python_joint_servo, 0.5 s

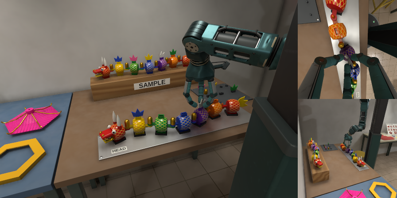R joints -65 -15 113 -38 -91 -111, 228 159 876, -5 -9 -99, -99 16 3, 23, tips 0 -20 152, 17 10 152, -17 10 153. Torso joints 812. Base. Camera -329 230 1187, 86 18 -47, 18 -98 -5
arm.servo_j([-1.134, -0.258, 1.965, -0.663, -1.580, -1.936])
arm.gripper.move(0.023)
arm.move_thumb(0.000, -0.020, 0.152)
arm.move_index(0.017, 0.010, 0.152)
arm.move_middle(-0.017, 0.010, 0.153)
torso.move(0.812)
base.move(0.000, 0.000, 0.000)

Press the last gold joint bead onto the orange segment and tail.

arm.servo_j([-1.127, -0.246, 2.041, -0.664, -1.646, -1.995])
arm.gripper.move(0.025)
arm.move_thumb(0.000, -0.022, 0.152)
arm.move_index(0.018, 0.011, 0.152)
arm.move_middle(-0.018, 0.010, 0.153)
